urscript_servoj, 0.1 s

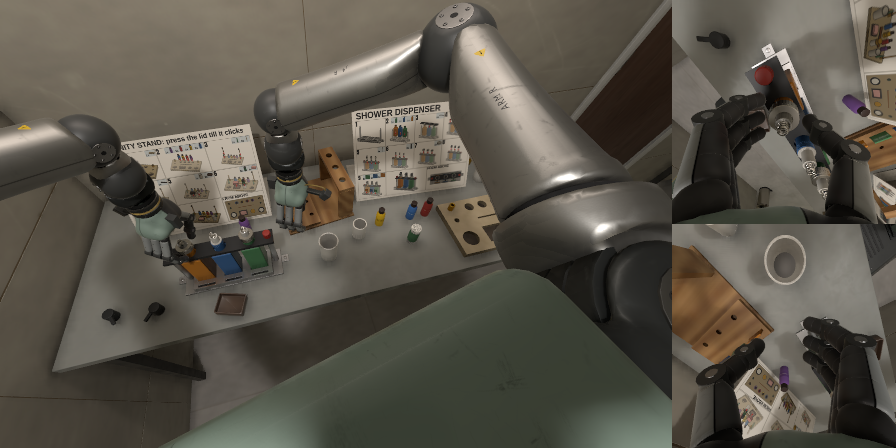R joints 100 22 -117 92 -67 9 18, 550 -123 168, -1 0 -100, -77 63 0, 44, tips 0 -32 145, 23 30 147, 0 30 147, -23 30 147. L joints 99 26 -113 86 -71 8 -72, 581 165 180, 0 0 -100, 74 -67 0, 43, tips 0 31 145, 23 -29 146, 0 -30 147, -23 -29 146. Torso joints 827. Base. Head -26 55. Camera 122 -31 743, 51 -25 -82, -43 -90 0
servoj([1.7453, 0.3902, -2.0421, 1.6026, -1.1634, 0.1499, 0.3213]) # right
rq_move(166) # right
set_thumb([0.000, -0.032, 0.145]) # right
set_index([0.023, 0.030, 0.147]) # right
set_middle([0.000, 0.030, 0.147]) # right
set_ring([-0.023, 0.030, 0.147]) # right
servoj([1.7195, 0.4621, -1.9770, 1.5068, -1.2383, 0.1466, -1.2641]) # left
rq_move(168) # left
set_thumb([0.000, 0.031, 0.145]) # left
set_index([0.023, -0.029, 0.146]) # left
set_middle([0.000, -0.030, 0.147]) # left
set_ring([-0.023, -0.029, 0.146]) # left
set_torso([0.827])
set_base([0.000, 0.000, 0.0000])
set_head([-0.4461, 0.9594])

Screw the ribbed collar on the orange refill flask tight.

servoj([1.7473, 0.3909, -2.0413, 1.6038, -1.1649, 0.1513, 0.3217]) # right
set_ring([-0.023, 0.031, 0.147]) # right
servoj([1.7260, 0.4589, -1.9878, 1.5046, -1.2326, 0.1552, -0.8010]) # left
set_torso([0.826])
set_base([0.000, 0.000, -0.0004])
